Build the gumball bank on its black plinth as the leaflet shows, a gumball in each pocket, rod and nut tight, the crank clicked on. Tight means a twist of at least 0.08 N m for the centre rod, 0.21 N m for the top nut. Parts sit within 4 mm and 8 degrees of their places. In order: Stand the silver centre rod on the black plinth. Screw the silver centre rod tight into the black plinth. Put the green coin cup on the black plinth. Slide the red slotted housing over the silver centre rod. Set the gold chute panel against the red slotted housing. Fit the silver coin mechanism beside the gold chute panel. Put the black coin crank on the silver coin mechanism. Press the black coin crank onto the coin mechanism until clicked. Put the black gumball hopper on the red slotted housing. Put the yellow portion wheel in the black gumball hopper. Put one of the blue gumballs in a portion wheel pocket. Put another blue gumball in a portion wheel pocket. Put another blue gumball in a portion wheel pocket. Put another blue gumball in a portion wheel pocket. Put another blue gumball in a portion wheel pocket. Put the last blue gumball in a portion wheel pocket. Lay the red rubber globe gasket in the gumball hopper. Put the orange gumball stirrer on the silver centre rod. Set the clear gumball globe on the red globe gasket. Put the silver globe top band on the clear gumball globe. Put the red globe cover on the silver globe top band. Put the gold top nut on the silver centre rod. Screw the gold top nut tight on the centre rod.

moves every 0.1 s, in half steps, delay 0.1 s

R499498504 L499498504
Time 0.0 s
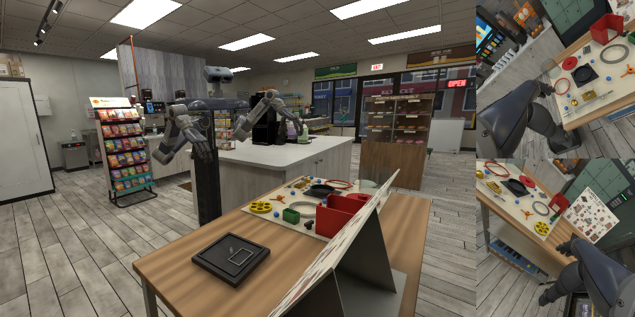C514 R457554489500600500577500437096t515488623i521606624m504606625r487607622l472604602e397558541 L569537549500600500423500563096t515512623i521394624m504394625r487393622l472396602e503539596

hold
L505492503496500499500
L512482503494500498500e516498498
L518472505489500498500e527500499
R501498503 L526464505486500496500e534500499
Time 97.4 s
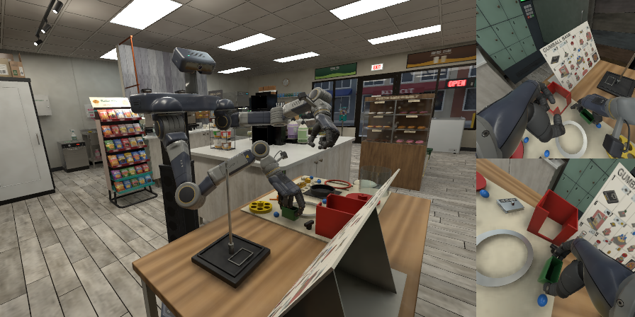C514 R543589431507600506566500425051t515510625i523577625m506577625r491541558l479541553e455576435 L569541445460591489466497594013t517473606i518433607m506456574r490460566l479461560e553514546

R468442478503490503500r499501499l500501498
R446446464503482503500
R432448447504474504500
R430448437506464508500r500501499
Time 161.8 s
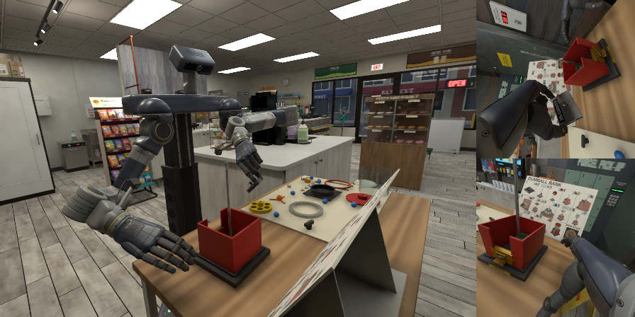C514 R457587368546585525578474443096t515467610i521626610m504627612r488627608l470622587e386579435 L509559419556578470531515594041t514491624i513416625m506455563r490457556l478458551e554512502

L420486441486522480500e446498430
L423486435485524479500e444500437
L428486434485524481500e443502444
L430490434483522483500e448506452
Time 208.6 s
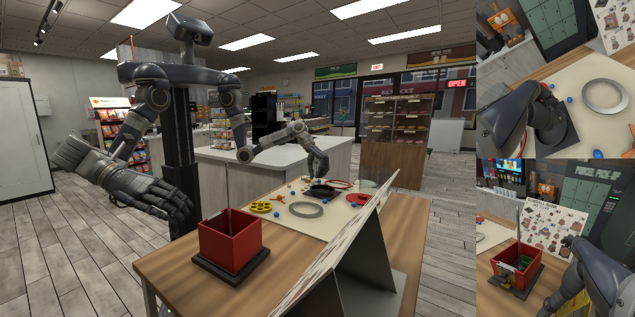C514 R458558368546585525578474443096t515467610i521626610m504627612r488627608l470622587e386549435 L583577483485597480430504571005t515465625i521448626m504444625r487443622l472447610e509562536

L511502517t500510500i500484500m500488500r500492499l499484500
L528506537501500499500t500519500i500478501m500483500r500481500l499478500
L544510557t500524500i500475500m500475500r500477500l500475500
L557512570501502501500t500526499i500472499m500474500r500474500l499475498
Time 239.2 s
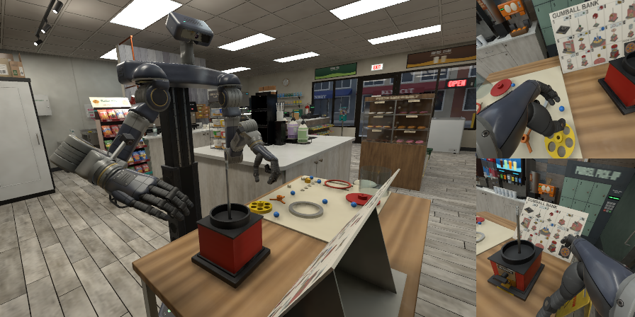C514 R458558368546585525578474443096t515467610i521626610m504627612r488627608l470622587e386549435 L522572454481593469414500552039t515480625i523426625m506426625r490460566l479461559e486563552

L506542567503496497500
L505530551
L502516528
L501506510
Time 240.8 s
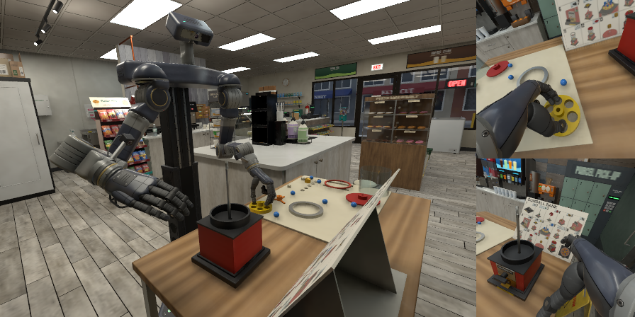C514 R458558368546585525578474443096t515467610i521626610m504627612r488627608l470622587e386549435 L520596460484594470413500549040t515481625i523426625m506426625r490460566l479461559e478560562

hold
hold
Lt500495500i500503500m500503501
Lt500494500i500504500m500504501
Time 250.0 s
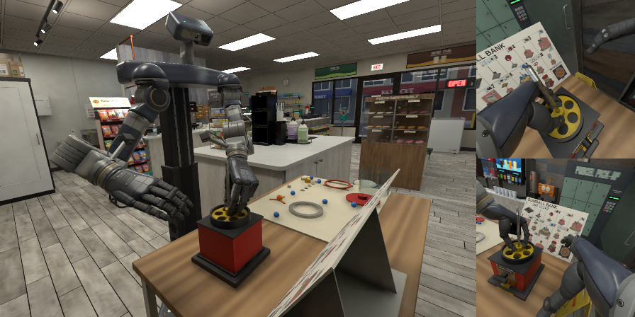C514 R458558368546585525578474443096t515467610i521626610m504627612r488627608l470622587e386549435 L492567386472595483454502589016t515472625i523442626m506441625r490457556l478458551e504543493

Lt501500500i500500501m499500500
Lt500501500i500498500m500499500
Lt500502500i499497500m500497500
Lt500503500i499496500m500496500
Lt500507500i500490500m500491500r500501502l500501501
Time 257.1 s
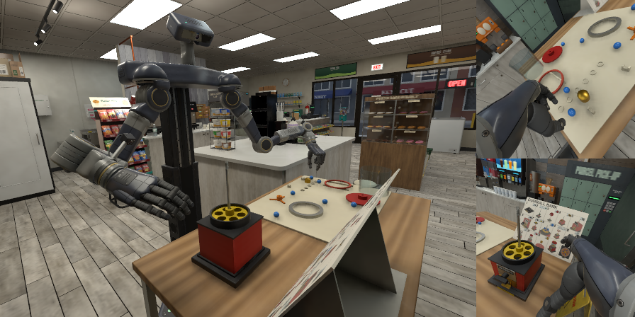C514 R458558368546585525578474443096t515467610i521626610m504627612r488627608l470622587e386549435 L604587548490599494455501589021t515478624i515428625m506457574r490460566l478461560e532552550

hold
L497502500
L492514497
L485528493
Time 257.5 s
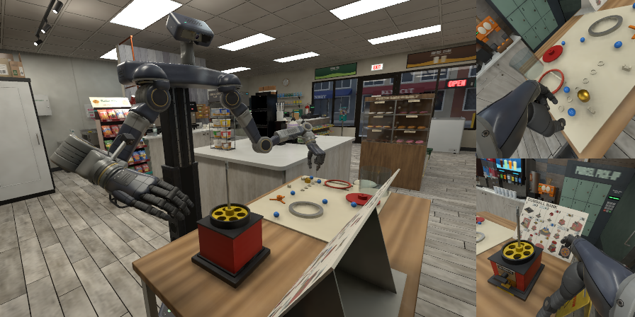C514 R458558368546585525578474443096t515467610i521626610m504627612r488627608l470622587e386549435 L604588548491599495454500589021t515478624i515428625m506457574r490460566l478461560e531553549

L482540493501500499500
L485544493
L489542494
L496534499
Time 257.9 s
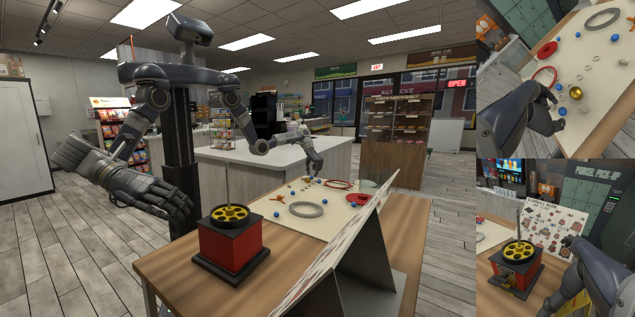C514 R458558368546585525578474443096t515467610i521626610m504627612r488627608l470622587e386549435 L601597546491600496455500589021t515478624i515428625m506457574r490460566l478461560e526555548

L499520501500498500500
hold
L499498501500500500500
hold
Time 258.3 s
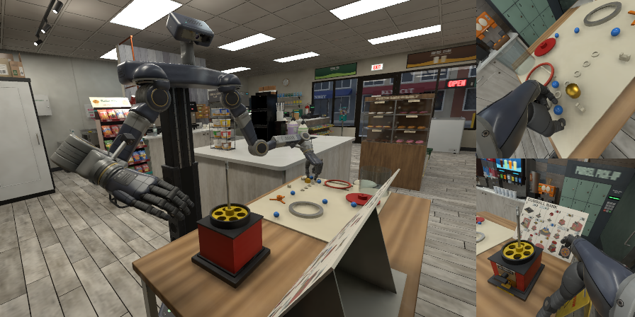C514 R458558368546585525578474443096t515467610i521626610m504627612r488627608l470622587e386549435 L601600546491599496454500589021t515478624i515428625m506457574r490460566l478461560e526556548

Lt500496500i500503500
Lt500495500i500504500
Li500504500
Lt500496500i500504500
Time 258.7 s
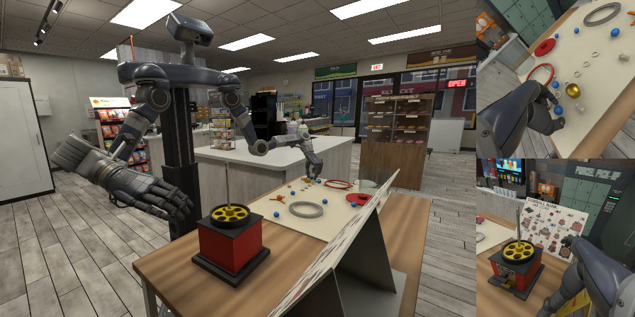C514 R458558368546585525578474443096t515467610i521626610m504627612r488627608l470622587e386549435 L601600546491599496454500589015t515474624i516431625m506457574r490460566l478461560e526555548

Lt500497500i500504500
Lt500497500i500504500
Lt500497500i500504500
Lt500497500i500505500
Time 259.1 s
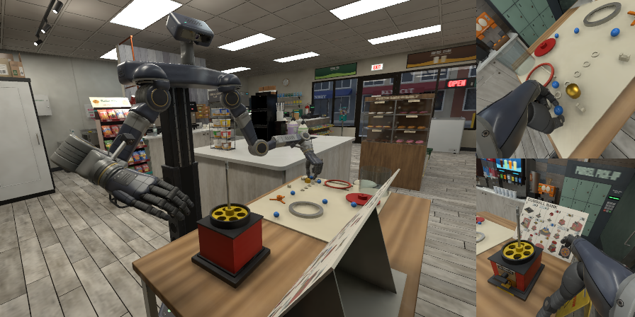C514 R458558368546585525578474443096t515467610i521626610m504627612r488627608l470622587e386549435 L601600546491599496454500589010t515471624i516436626m506457574r490460566l478461560e526555548

Lt500501500i500501500
Lt500496499i500505498m500500499r500500499l501500499
Lt500493498i500506498m500500497r500500497l501500497
hold
Li501506499m500500497r500500497l501500497
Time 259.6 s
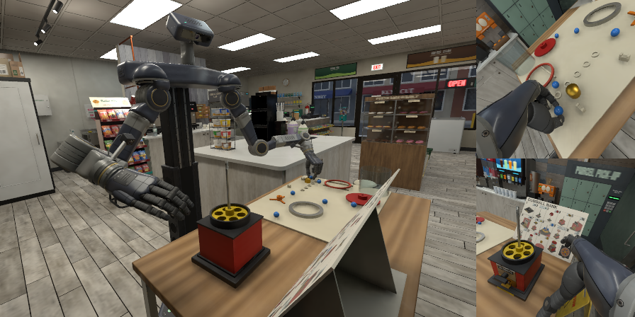C514 R458558368546585525578474443096t515467610i521626610m504627612r488627608l470622587e386549435 L601600546491599496454500589009t515470624i515437625m506457572r490460564l479461558e526555548

Lm500500497r500500497l500500498
Lm500500497l500500498
Lm500500497r500500497l500500498
hold
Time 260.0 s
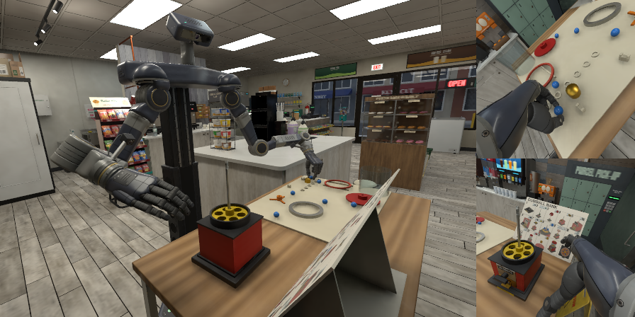C514 R458558368546585525578474443096t515467610i521626610m504627612r488627608l470622587e386549435 L601600546491599496454500589008t515470624i516437625m506456568r490460560l479461555e526555548

L497500500m500500497r500499498l500499498
hold
L497498500
Lt501493499m500499498r500499499l500499499
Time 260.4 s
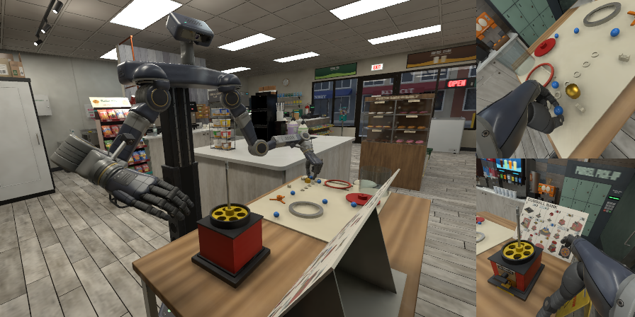C514 R458558368546585525578474443096t515467610i521626610m504627612r488627608l470622587e386549435 L601600546491599496454500589008t515470624i515437625m506456566r490459558l478460553e526556548

hold
hold
L497476500
L493454496
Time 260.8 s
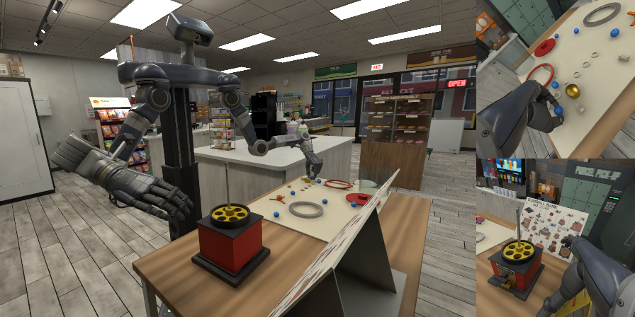C514 R458558368546585525578474443096t515467610i521626610m504627612r488627608l470622587e386549435 L600598546491599496454500589009t515470624i515437626m506455564r490458558l478459552e526556548

L482452478
L468458456500498500500
L454460436500496500500
L446460424499496501500
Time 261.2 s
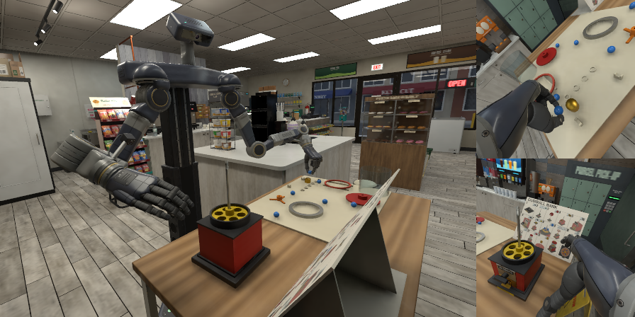C514 R458558368546585525578474443096t515467610i521626610m504627612r488627608l470622587e386549435 L594588537492600496453500588009t515470624i515437626m506455564r490458558l478459552e519559544

L442460420499496501500
L441462418499496501500
L442462420499496501500
L443462418499494501500
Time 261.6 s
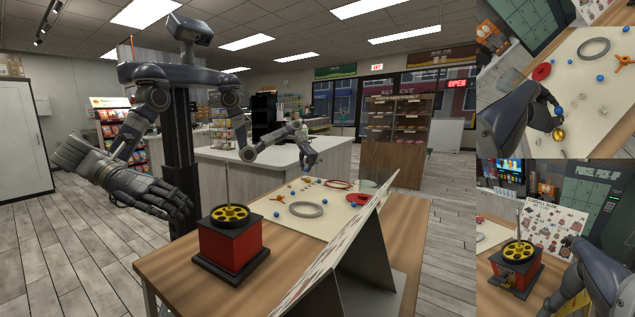C514 R458558368546585525578474443096t515467610i521626610m504627612r488627608l470622587e386549435 L582579518491600495450500586009t515470624i515437626m506455564r490458558l478459552e508562540

L443466418
L441468418500496503500
L441470418500496503500
L442472417499496501500
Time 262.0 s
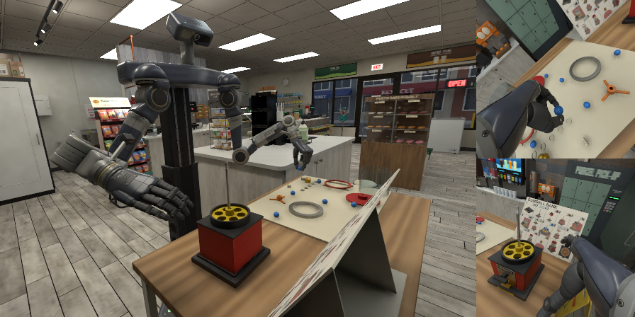C514 R458558368546585525578474443096t515467610i521626610m504627612r488627608l470622587e386549435 L569572499491599495447499584009t515470624i515437626m506455564r490458558l478459552e501564540

L441476416497496500500
L441478416499494501500
L441480416499494501500
L441482416
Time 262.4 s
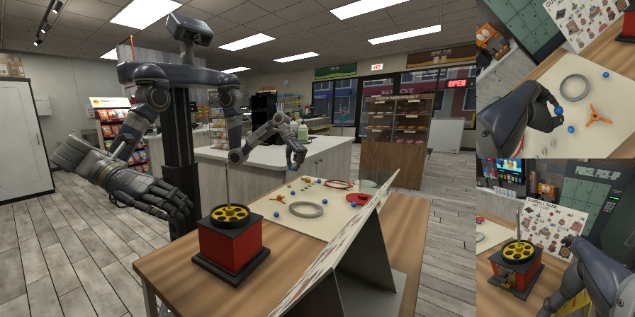C514 R458558368546585525578474443096t515467610i521626610m504627612r488627608l470622587e386549435 L556567480491599494443499582009t515470624i515437626m506455564r490458558l478459552e498564539

L439486414499496501500
L439488414499494501500
L439488414499494501500
L441488416
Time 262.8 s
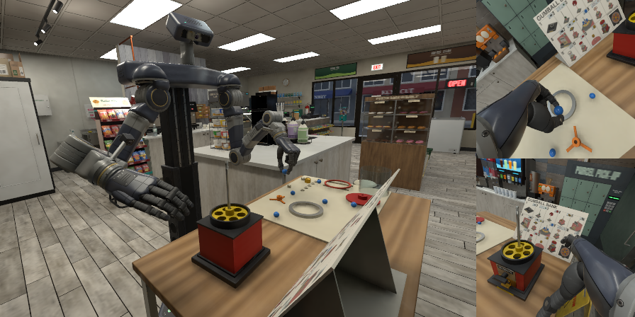C514 R458558368546585525578474443096t515467610i521626610m504627612r488627608l470622587e386549435 L542564460490599493440499580009t515470624i515437626m506455564r490458558l478459552e502563535

L441490416499496501500
L439490414499494501500
L438488416499494499500
L439488417499496499500
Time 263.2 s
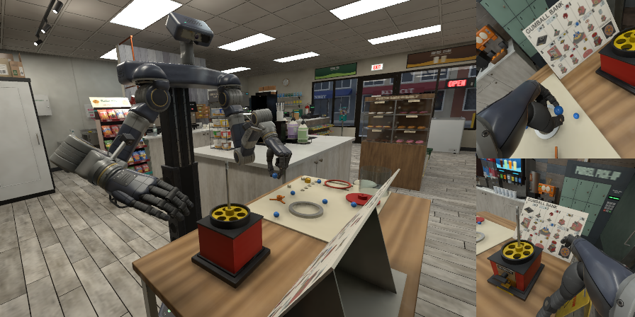C514 R458558368546585525578474443096t515467610i521626610m504627612r488627608l470622587e386549435 L529562440490599493437499578009t515470624i515437626m506455564r490458558l478459552e507560524

L441488416499496501500
L441488416499496501500e515468432
L441488416499494501500
L439488417
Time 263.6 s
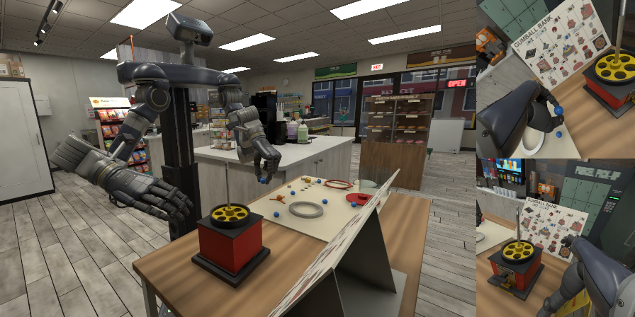C514 R458558368546585525578474443096t515467610i521626610m504627612r488627608l470622587e386549435 L516560420490599493434499575009t515470624i515437626m506455564r490458558l478459552e509553509

L438488416497496500500
L441488416497494500500
L445488423
L452490433499496501500
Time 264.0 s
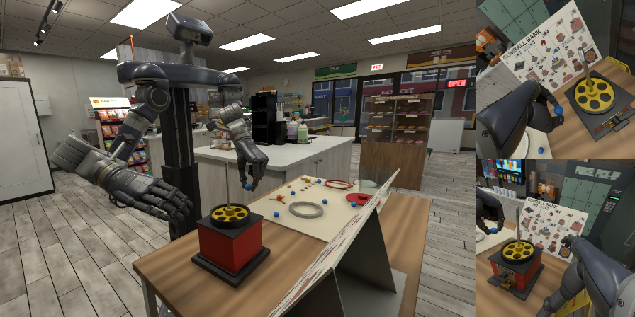C514 R457558368546585525578474443096t515467610i521626610m504627612r488627608l470622587e386549435 L503558401490599492432499573009t515470624i515437626m506455564r490458558l478459552e506543493

L464500451
L475512468497498500500
L488524484
L493534493
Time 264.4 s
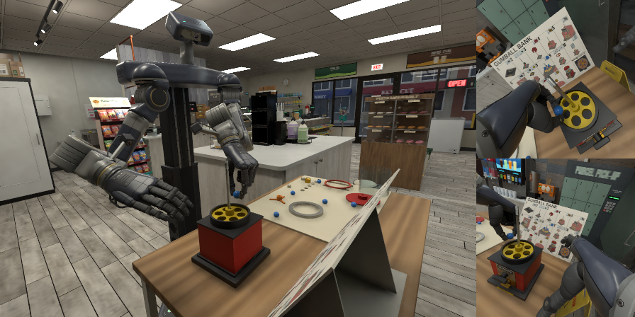C514 R458558368546585525578474443096t515467610i521626610m504627612r488627608l470622587e386549435 L497560392490599491431500572009t515470624i515437626m506455564r490458558l478459552e502539488

L499538499
L500534503
L500520503
L500506503
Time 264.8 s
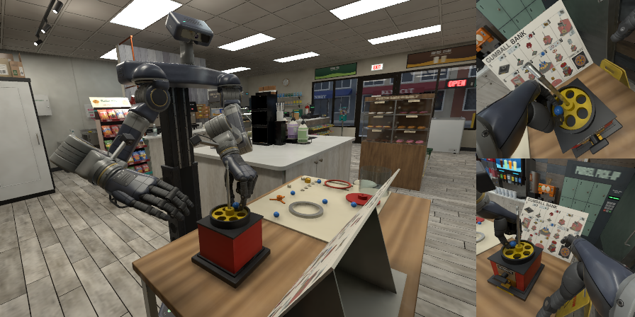C514 R458558368546585525578474443096t515467610i521626610m504627612r488627608l470622587e386549435 L496567391490599491431500572009t515470624i515437626m506455564r490458558l478459552e501540489

hold
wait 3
L503498506
hold
hold
